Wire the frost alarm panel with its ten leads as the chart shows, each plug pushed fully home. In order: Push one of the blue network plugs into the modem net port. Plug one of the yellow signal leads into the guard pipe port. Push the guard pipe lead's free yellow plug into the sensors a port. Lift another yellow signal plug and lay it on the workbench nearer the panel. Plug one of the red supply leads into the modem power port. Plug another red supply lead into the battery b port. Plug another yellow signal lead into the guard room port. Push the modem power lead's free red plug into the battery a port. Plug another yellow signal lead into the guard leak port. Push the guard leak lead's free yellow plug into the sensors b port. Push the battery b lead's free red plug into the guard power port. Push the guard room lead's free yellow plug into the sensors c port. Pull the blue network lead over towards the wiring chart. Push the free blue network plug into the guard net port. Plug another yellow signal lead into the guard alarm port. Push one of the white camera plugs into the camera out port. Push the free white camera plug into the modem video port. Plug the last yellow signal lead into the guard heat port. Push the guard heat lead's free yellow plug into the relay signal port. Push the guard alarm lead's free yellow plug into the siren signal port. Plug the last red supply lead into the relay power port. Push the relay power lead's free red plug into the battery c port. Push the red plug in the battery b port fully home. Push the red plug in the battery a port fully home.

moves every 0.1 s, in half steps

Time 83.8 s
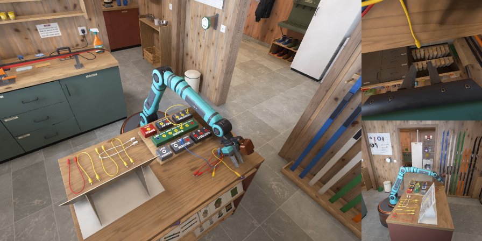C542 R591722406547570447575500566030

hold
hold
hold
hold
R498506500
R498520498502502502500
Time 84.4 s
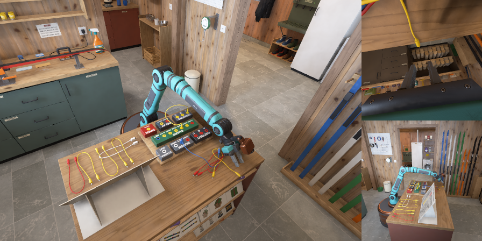C542 R591722406547570447575500566030

R498542498505504503500
R499560496505506505500
R500570498505506505500
R500568498503506505500
R498556500
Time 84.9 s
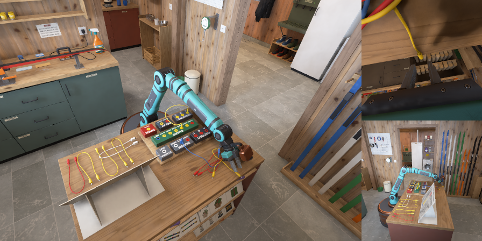C542 R591735405543574447578500563030

R496538501
R496520501
R496510501
hold
hold
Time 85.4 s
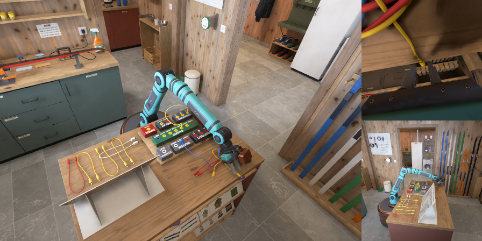C542 R591739405542574447578500562030

R498496502502500500470
hold
hold
hold
R498494500
R498486500
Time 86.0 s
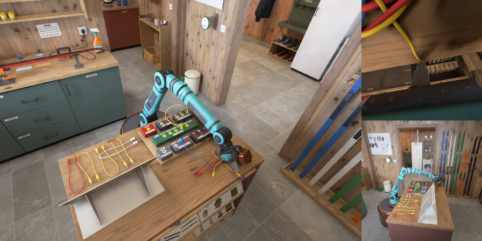C542 R591739405542574448578500562000

R498474500
R498456502
R496442503
R496440503
R498450500
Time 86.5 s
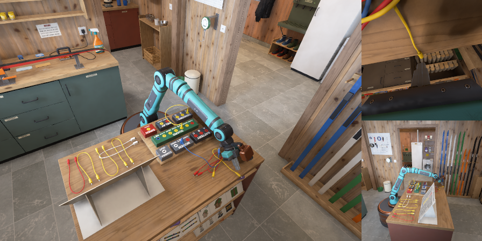C542 R591731405542574448578500562000

R498470500
hold
hold
hold
R498490502498500500530
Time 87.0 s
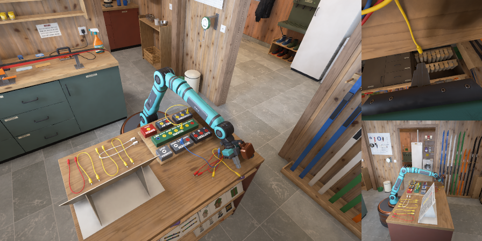C542 R591728405542574448578500562000

R498482502
R498468502
R498458502
R498460500
R498468500
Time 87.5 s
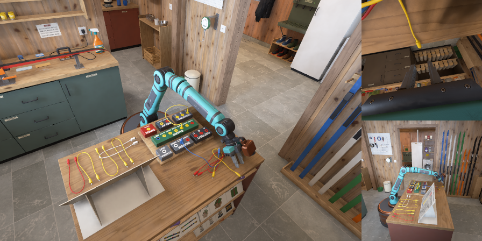C542 R591722405542574447578500562030

R498480500
hold
R496492503
hold
hold
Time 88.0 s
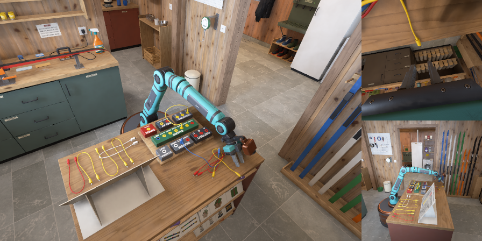C542 R591720405542574447578500562030

hold
hold
R500506500500496498503
R502516498497490496500
R503538495492482493500
R507554492490476490500
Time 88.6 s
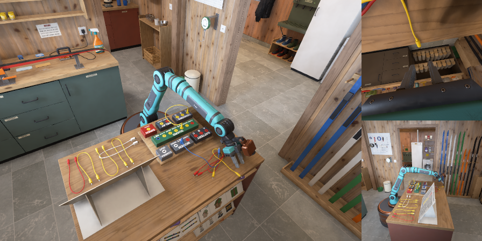C542 R592723405545573448575500566033

R507566492489472488500
R506570491490472490500
R505566493492478491500
R503558495494484493500
R500544500
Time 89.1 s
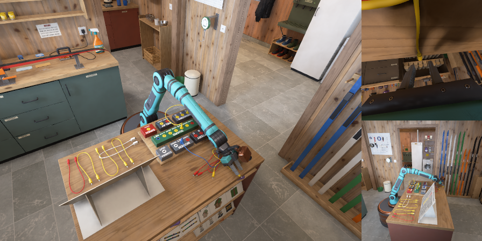C542 R593737403558566453563500578033

R498530500
R498518502
hold
hold
R498498500
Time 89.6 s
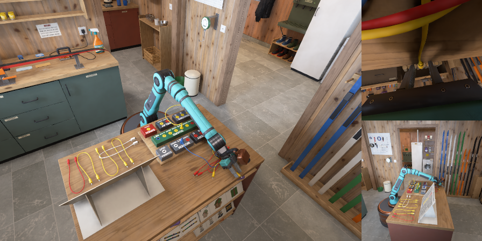C542 R594742403560565453562500579033

R496498501500500500467
hold
hold
hold
R498490502
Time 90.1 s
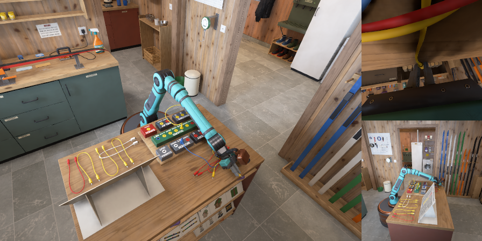C542 R593742403560565453562500579012

R498480502
R498464502
R498446500
R498438500
R498444500
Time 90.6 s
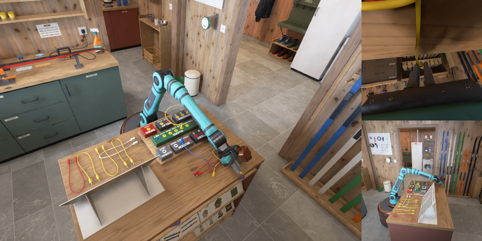C542 R593734403560565453562500579012

R498460502
R498476502
hold
R496494501
hold
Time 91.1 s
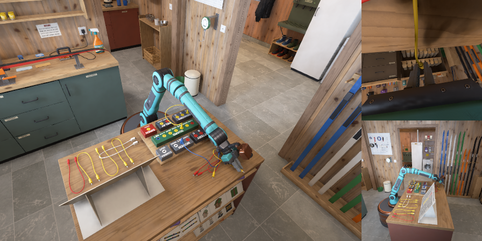C542 R593731403560565453562500579012

hold
hold
hold
hold
R498490502
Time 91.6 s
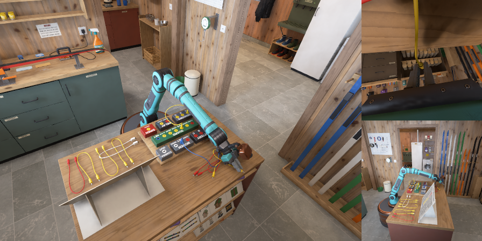C542 R593731403560565453562500579012

R498484502
R496468503500502498500
R495452503498504498500
R487426505495510495500
R481404508492516491500
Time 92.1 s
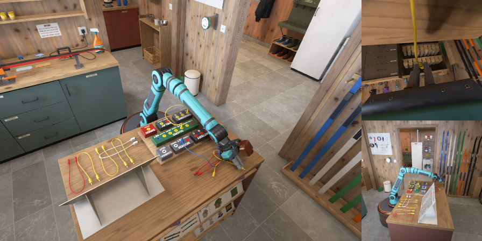C542 R593724403559564452563500577012

R472380512489522486500
R464362516485528485500
R459350517483532485500
R455342520483532485500
R455340520485530487500
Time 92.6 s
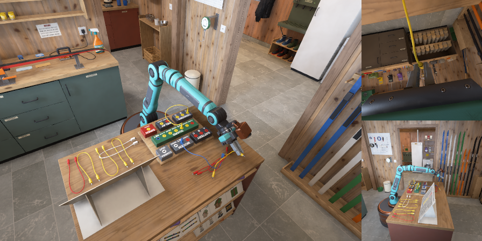C542 R585695406553552434578500563012

R456338522488526490500
R456338522491522494500
R458340523491518496500
R458338523493516497500
R458340525495514497500
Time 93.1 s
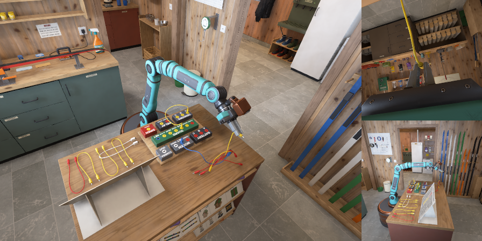C542 R577663410545546424586500551012

R458340525495514497500
R458340525495514497500
R458340525493512497500
R458340523493510497500
R458340525493508497500
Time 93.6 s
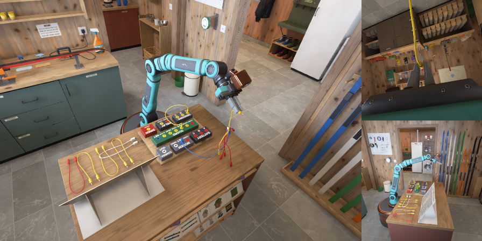C542 R569631415539543419590500544012

R458340525493508495500
R458344525491508496500
R460350525491506496500
R466366522491506498500
R471388518493504497500
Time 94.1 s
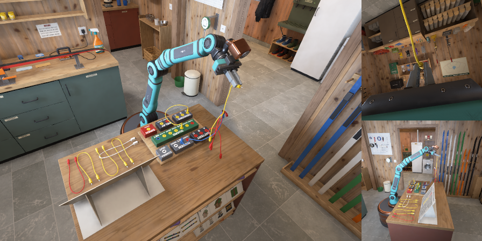C542 R562601419536538415592500539012

R479418515
R484446510
R489468506
R493480504
hold
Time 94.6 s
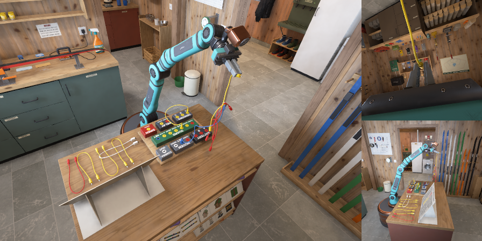C542 R560592421536536414592500539012

R496492503
hold
hold
hold
hold
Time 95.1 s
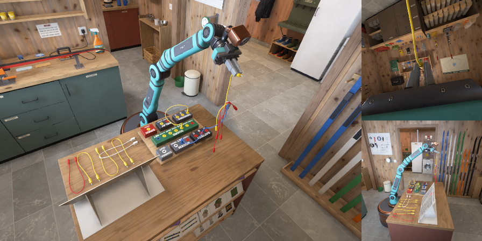C542 R560592421536536414592500539012

hold
hold
R495498503
hold
hold
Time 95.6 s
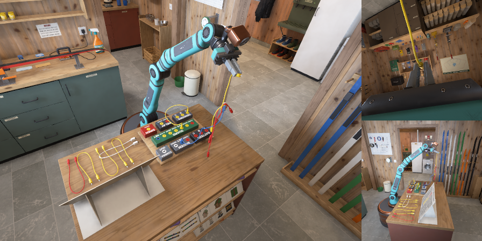C542 R560592421536536414592500539012

hold
hold
hold
hold
hold
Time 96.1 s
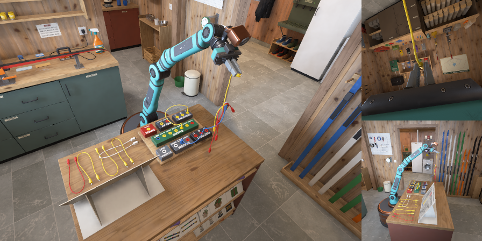C542 R559592421536536414592500539012

hold
hold
hold
hold
hold
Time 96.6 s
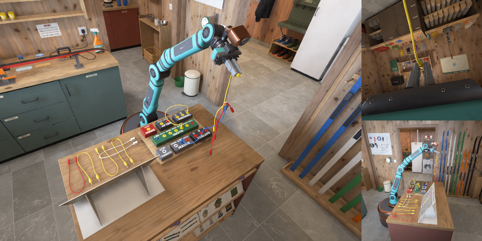C542 R559592421536536414592500539012

hold
hold
hold
hold
hold
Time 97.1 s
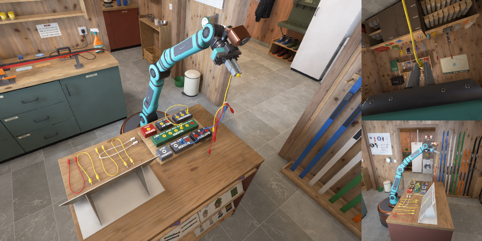C542 R559592421536536414592500539012

hold
hold
hold
hold
hold
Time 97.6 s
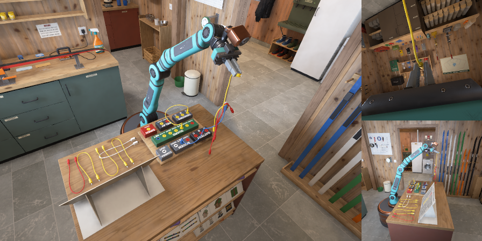C542 R559592421536536414592500539012

hold
hold
hold
hold
hold
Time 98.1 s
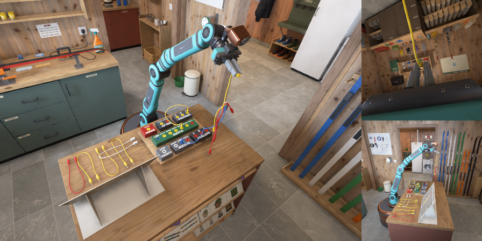C542 R559592421536536414592500539012

hold
R495504503
R489536506
R482576512
R475620518
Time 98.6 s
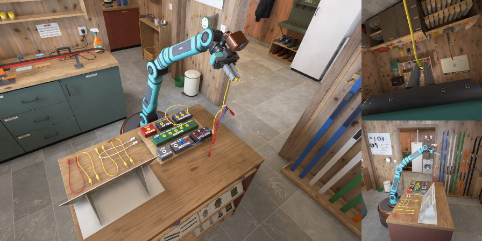C542 R558599421536536414592500539012

R472650520
R472664520
R475656518
R481608514
R488546509
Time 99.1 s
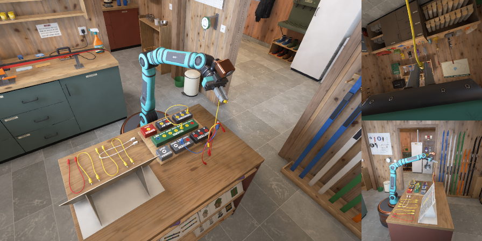C542 R554628424536535414592500539012

R493450506
R496370503
R496314503
R496312503
R496368503
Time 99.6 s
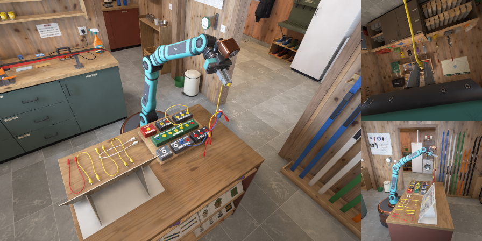C542 R554602425536537414592500539012

R496450503
R496552503
R496632503498502498500
R496682503
R497674505500500500500
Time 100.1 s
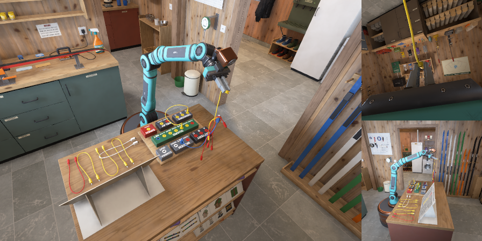C542 R554614424536535413592500538012

R497616505
R496524503
R496422503
R496346501
R496304503
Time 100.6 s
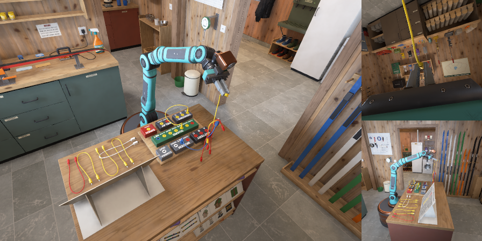C542 R554614425536536414592500538012

R496332503
R497394505
R496494503
R496588503
R496658503
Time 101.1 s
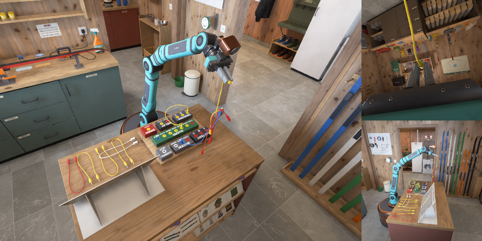C542 R554606425536536414592500538012

R496690503
R496654503
R496586503
R496480503
R496386503
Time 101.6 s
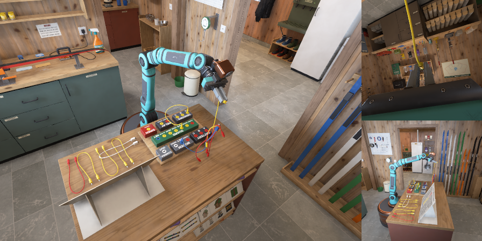C542 R554626425536536414592500538012

R496322503
R496304503
R496336503
R496384503
R495434503
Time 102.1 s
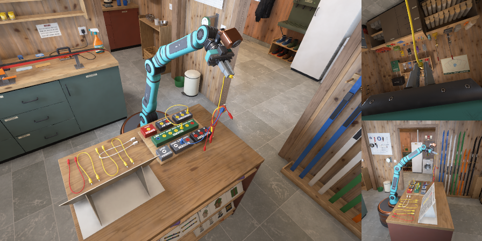C542 R554594425536536414592500539012

hold
hold
hold
hold
hold
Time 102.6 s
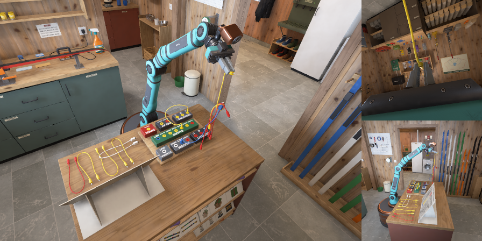C542 R553592425536536414592500538012

hold
hold
hold
hold
hold
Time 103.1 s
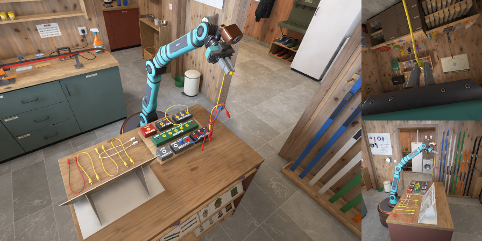C542 R553592425536536414592500538012

hold
hold
hold
hold
hold
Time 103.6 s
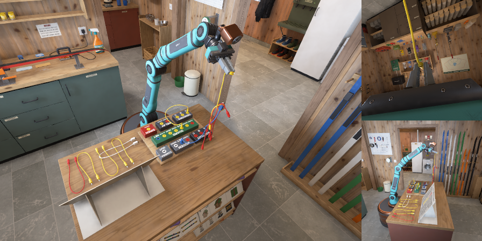C542 R553592425536536414592500538012

hold
hold
hold
hold
hold
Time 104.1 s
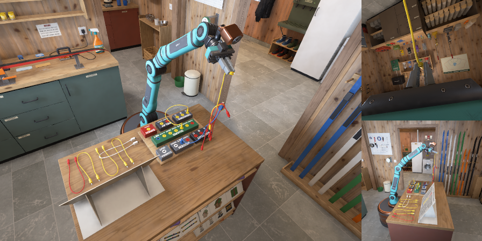C542 R553592425536536414592500538012

hold
hold
hold
hold
hold
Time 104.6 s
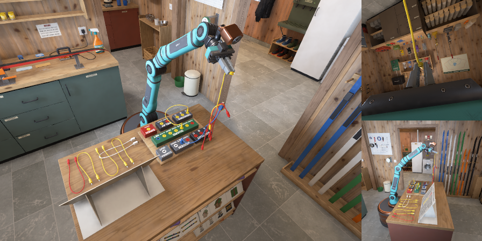C542 R553592425536536414592500538012

R491502494
R480508484
R462518467
R447528450502500500500
R428540431
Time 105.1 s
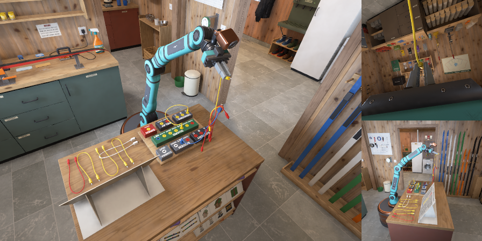C542 R548596419536536414592500539012

R418548419502500502500
R410552413
R408554411502502502500
R410554411
R412556412502500502500
